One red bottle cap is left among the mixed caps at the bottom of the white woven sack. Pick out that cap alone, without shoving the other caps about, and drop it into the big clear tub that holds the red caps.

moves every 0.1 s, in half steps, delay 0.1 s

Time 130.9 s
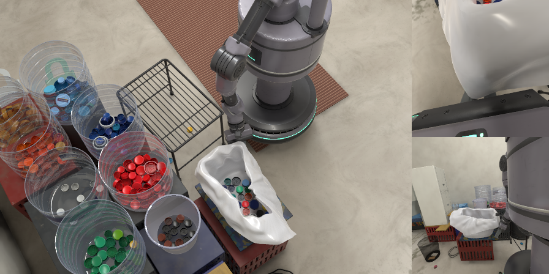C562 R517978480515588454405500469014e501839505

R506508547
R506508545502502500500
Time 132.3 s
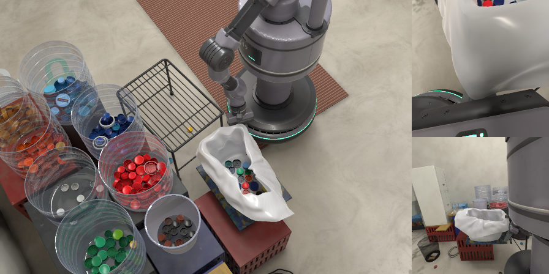C562 R519978499514588455405500470014e493841516

hold
R500494504
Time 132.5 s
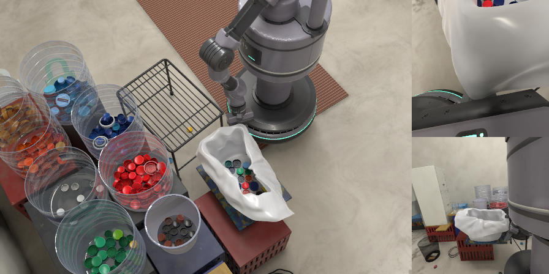C562 R519978499514588455405500470014e493841516

R499484508
R492464527500500500500
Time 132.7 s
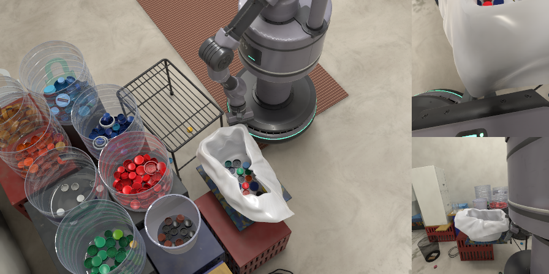C562 R519977500514588455405500470014e491840516

R482444547
R477432556502498500500
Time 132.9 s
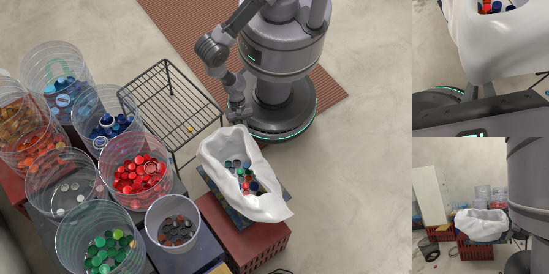C562 R517970505514588455405500470014e484835521

R478424552504496500522
R475410530508494503500
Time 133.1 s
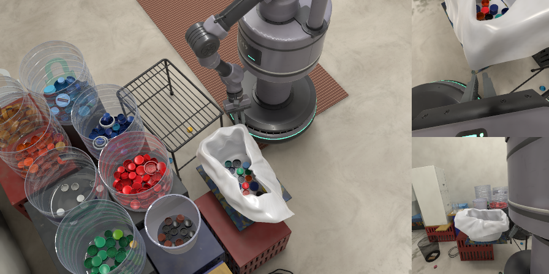C562 R514962511514589456405500469014e477828527

R473398506511492507500
R473392486515490509500
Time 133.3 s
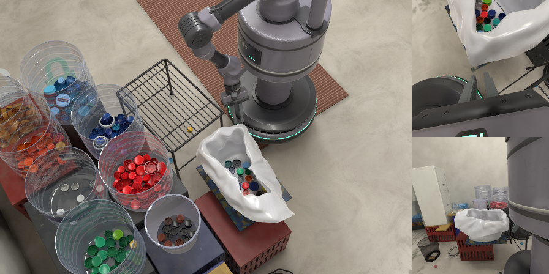C562 R511950512512591461406498466036e474815524

R474390474515490507500
R477392466515488507500
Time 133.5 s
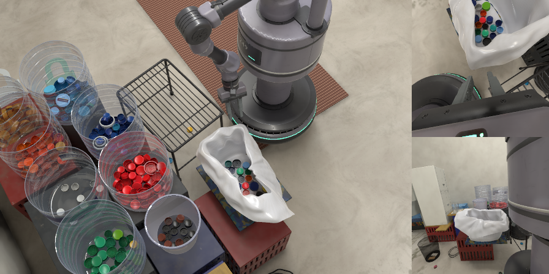C562 R508938509511594466407497463036e476800516

R477396458515488507500
R483416434510484503500
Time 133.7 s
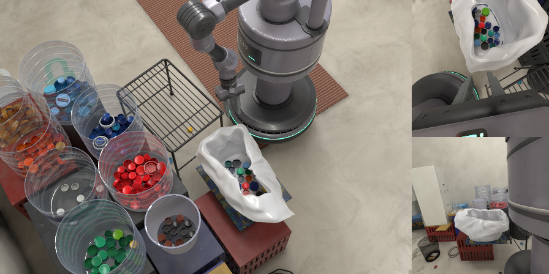C562 R506926505509596473409497458036e481785509

R491440413502480496500
R500468398495478492500
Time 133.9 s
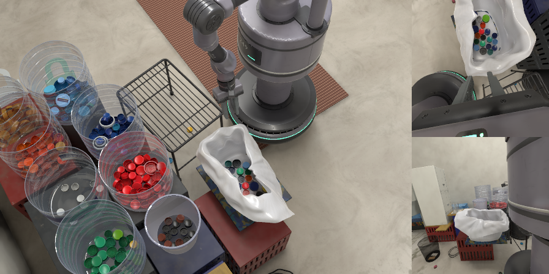C562 R505919495512596475412498452036e488775504

R505490388491478489500
R507502386489480489500
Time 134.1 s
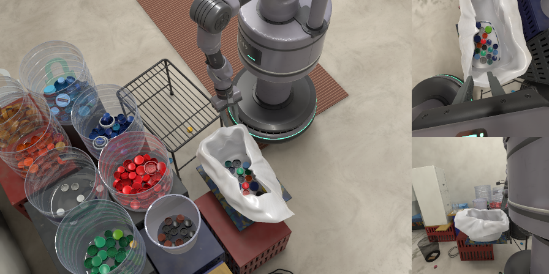C562 R505918483518595473417500445036e492774500

R507512390487480489500
R505536410489484491500
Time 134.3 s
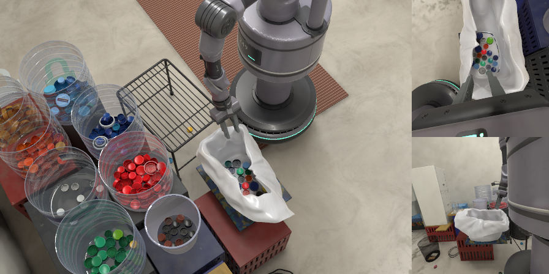C562 R506919471523593471421500438036e495777497

R503562436491490493500
R501578464492494495500
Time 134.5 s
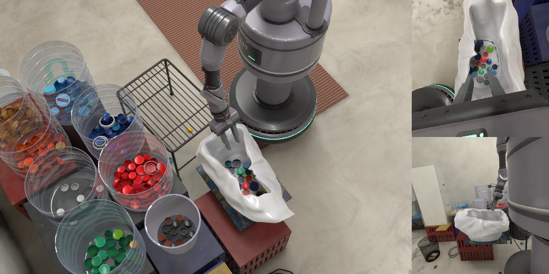C562 R507926464527591469424501435036e496785494

R501586486
R500588496
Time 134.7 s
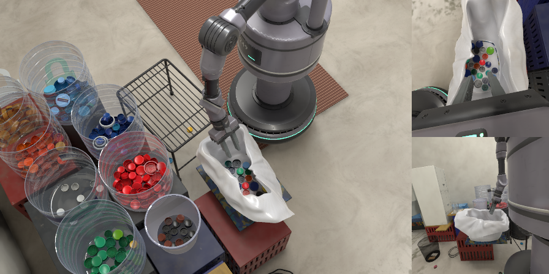C562 R507936462529591469425501434036e495795494

R498586500
R498566500
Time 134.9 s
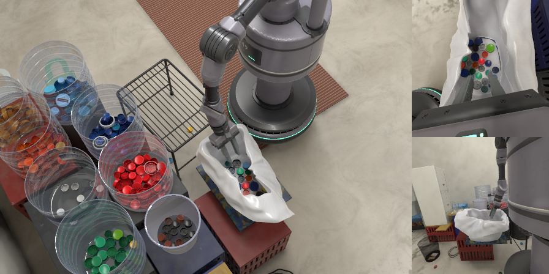C562 R507945462529590469425501434036e496805495

R500542500
R500520500
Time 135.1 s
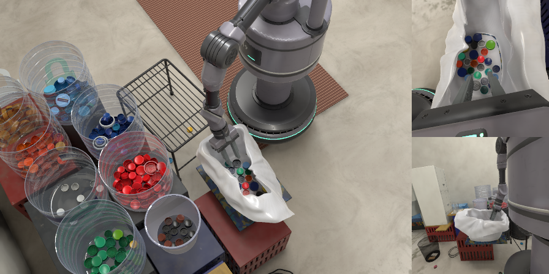C562 R507950462529590468425501434036e496810495

R498506498
hold
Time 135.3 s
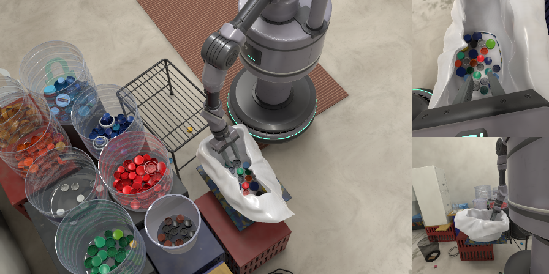C562 R507951462528590468425500434036e496811495

hold
R502512496
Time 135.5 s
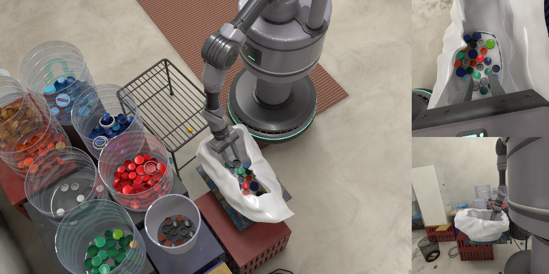C562 R507951462528590468425500434036e496811495

R505526492502500502500
R509542487
